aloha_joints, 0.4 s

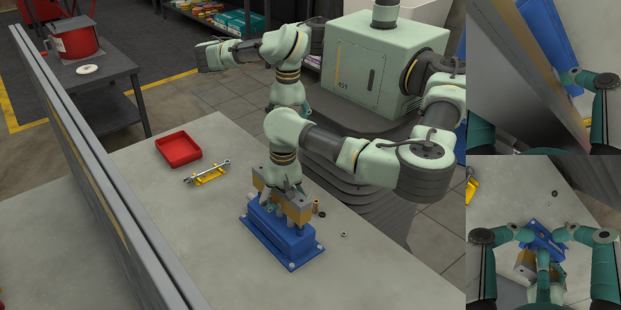R joints 91 14 -69 123 -129 137 134, 340 -19 218, 0 0 -100, -26 97 0, 27, tips 0 -21 133, 19 11 133, -18 11 132. L joints 91 30 -91 109 -124 108 44, 461 110 108, -1 0 -100, 100 0 -1, 31, tips 0 24 133, 20 -11 133, -21 -11 133. Torso joints 326. Base. Camera 893 621 777, -40 -69 -60, -83 55 -7
[1.581, 0.531, -1.592, 1.895, -2.166, 1.882, 0.762, 0.22, 0.000, 0.024, 0.133, 0.020, -0.011, 0.133, -0.021, -0.011, 0.133, 1.587, 0.241, -1.198, 2.146, -2.260, 2.397, 2.340, 0.19, 0.000, -0.021, 0.133, 0.019, 0.011, 0.133, -0.018, 0.011, 0.132, 0.326, 0.000, 0.000, 0.000]

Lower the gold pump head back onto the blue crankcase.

[1.583, 0.530, -1.590, 1.898, -2.169, 1.882, 0.763, 0.11, 0.000, 0.020, 0.130, 0.021, -0.008, 0.131, -0.020, -0.008, 0.131, 1.586, 0.241, -1.197, 2.149, -2.260, 2.397, 2.342, 0.18, 0.000, -0.021, 0.132, 0.019, 0.011, 0.133, -0.017, 0.010, 0.132, 0.326, 0.000, 0.000, 0.000]
